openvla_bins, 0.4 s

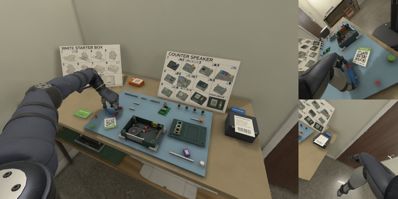R 500 122 249, 0 80 60, 54 -50 67, 96, tips 15 -12 123, 21 106 124, 4 106 125, -13 107 122, -28 104 102. L -211 64 789, 0 80 60, -91 -25 33, 41, tips 15 -8 124, 15 -83 125, 6 -44 71, -10 -40 64, -21 -40 57. Base. Head 33 37. Camera 559, 0 -80 -60

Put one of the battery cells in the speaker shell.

128 128 128 128 128 128 255 128 128 128 128 128 128 128 128 128 128 128 128 128 128 128 128 125 126 128 128 128 68 128 127 128 128 130 127 128 128 124 128 128 124 128 128 126 128 128 128 128 128
